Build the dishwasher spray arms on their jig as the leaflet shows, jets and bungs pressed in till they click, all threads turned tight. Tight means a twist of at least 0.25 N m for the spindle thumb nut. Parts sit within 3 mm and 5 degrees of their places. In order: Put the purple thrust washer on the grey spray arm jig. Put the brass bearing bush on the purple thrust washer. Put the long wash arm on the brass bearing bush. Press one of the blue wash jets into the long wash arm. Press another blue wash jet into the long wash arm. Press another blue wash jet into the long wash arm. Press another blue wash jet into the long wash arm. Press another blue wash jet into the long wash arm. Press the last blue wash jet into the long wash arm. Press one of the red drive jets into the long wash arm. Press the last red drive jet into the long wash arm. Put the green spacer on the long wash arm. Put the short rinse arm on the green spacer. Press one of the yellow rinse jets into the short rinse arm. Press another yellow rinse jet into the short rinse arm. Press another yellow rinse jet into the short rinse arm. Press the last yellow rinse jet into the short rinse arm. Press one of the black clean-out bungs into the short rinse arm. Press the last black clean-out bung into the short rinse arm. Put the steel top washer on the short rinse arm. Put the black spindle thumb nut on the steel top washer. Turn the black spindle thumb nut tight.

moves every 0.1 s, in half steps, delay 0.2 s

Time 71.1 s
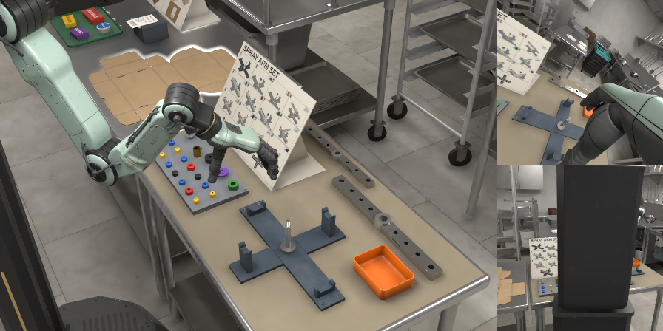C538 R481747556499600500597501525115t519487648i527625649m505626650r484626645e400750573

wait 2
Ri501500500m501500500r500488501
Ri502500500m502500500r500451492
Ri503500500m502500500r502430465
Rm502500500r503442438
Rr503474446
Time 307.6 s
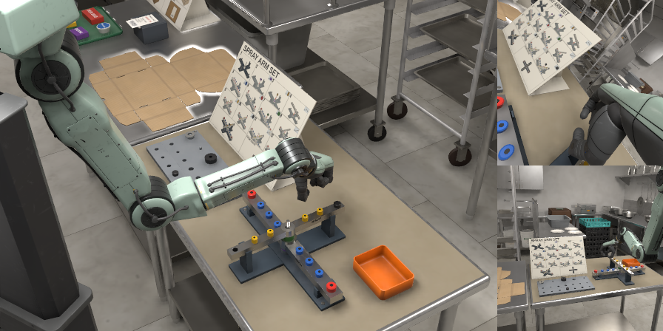C538 R520790588504600506550493586012t523535628i523578630m508553586r486548578e425746526

R408506550
R408508550501498502500
R408508550
R408508550501496502500
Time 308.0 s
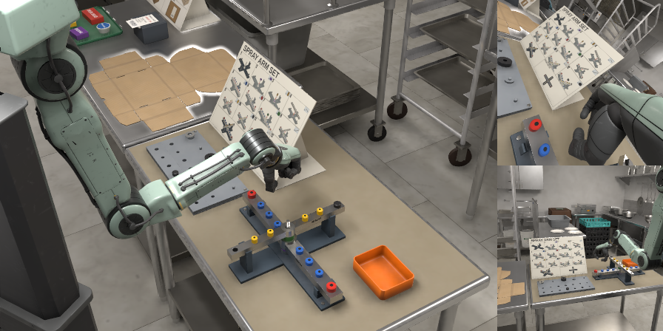C538 R500791598504600506550493587011t523535628i523578630m508552589r486549579e412748523

R408508548
R408510550
R408512550
R408512550502498499500
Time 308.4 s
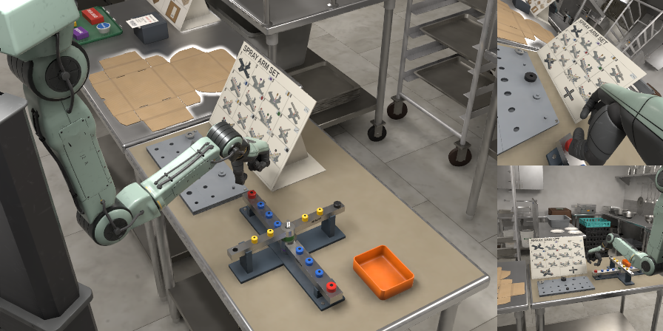C538 R479793609503600505548494587011t523535628i523578630m508553589r486549579e403749519

R408514550
R408516550501498502500
R410518549501496502500
R411520546
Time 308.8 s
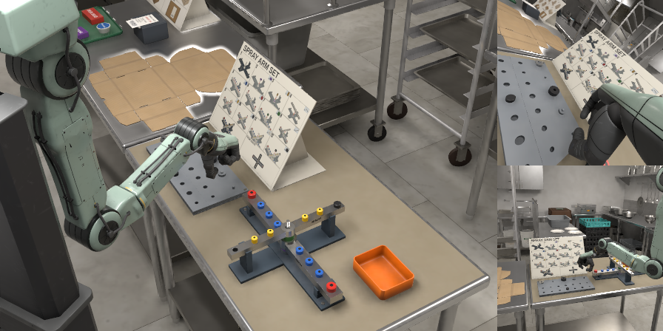C538 R459796620504600505548493588011t523535628i523578630m508553589r486549579e400749516

R417522544
R426522539
R442522532
R456518523
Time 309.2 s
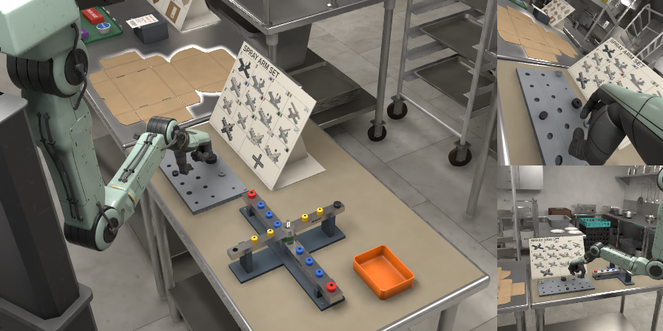C538 R440800630504600505547493588011t523535628i523578630m508553589r486549579e400749517

R472514515
R485510509501498502500
R493504503
hold
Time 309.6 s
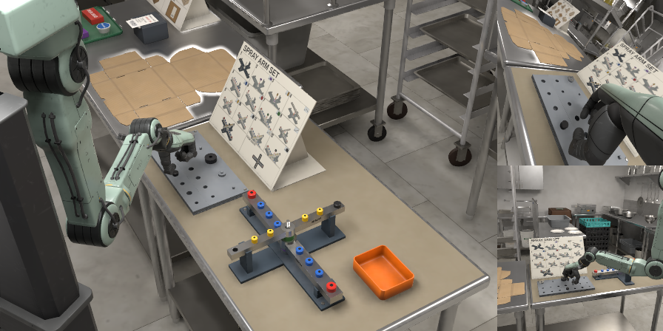C538 R431804634504600505546493588011t523535628i523578630m508553589r486549579e400749518

hold
hold
hold
R497510508
R492518515
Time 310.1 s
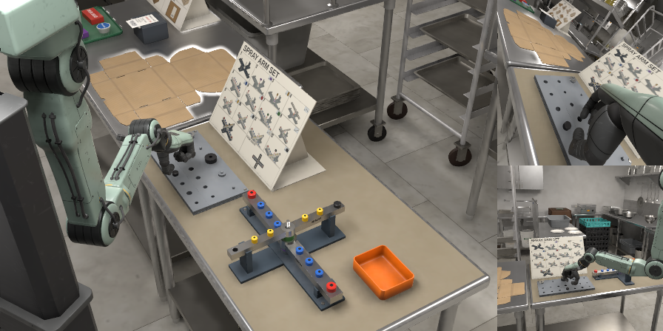C538 R430804635503600506546493589011t523535628i523578630m508553589r486549579e400749518

R492524515
R495528513
R499530507
R498530501
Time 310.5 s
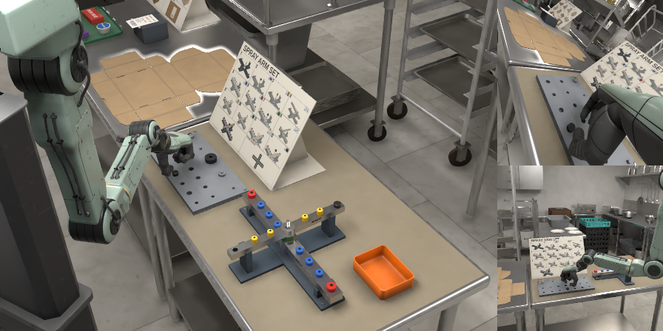C538 R429808637503600506546494589011t523535628i523578630m508553589r486549579e400749521

R499526498
R500518500t500501501i500499501
R500510500t500504501i501496501
Ri501495500
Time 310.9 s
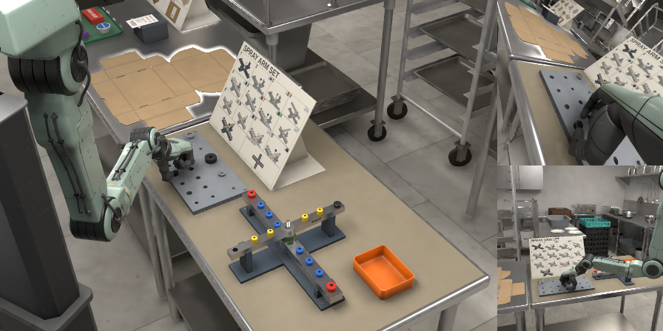C538 R429815638503600506546494589011t523535628i523578630m508553589r486549579e401749522

Rt500503500i501495500
Rt500499500
Rt500502498i500495498m500500499r500500499
Rt500508496i501491495m500500496r500500496
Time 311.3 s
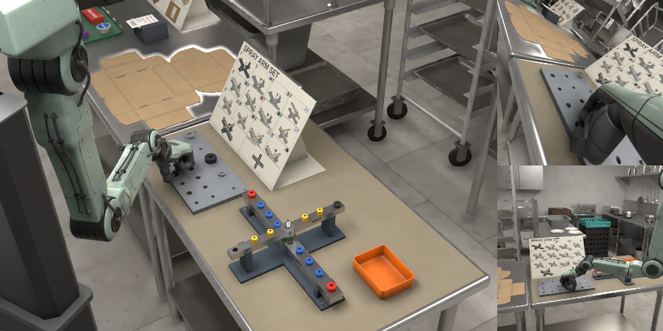C538 R429815638503600506546493589006t523538629i524574631m508553589r486549579e401749522

R500500500
R502488499t501504498i501496498m500500496r500500496
R505474497t501506498i501495498m500500496r500500497
R525456488m500500496r500500497
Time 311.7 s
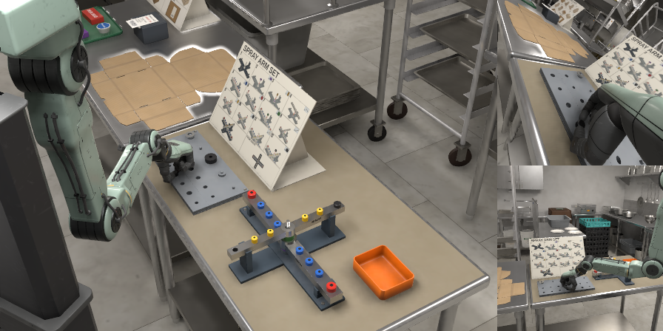C538 R429815638503600506546493589005t522539628i524572630m508553586r486549576e401749522

R548446475i501494498m500500496r500501497
R568448461t501507497i501493497m500500496r500501497
R581456451t501509497i501492497r500501497
R585462440500498500500t501510496i501491496m500500497r500501497
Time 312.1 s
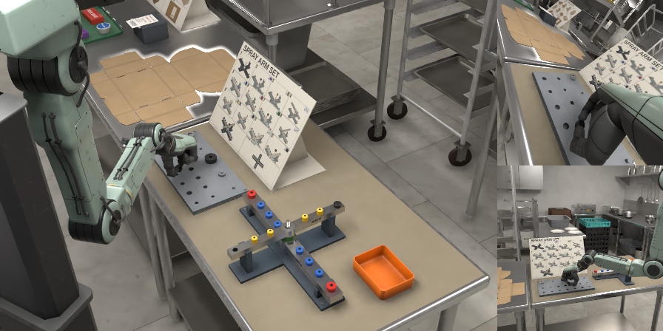C538 R436805634503600506546493589005t522539628i524572630m508553580r486549572e400749518

R581468433t501512495i502489495m500501497
R578474426t501513494i502488494r500501498
R573476421t502514493i503486493r500501499
R566478416
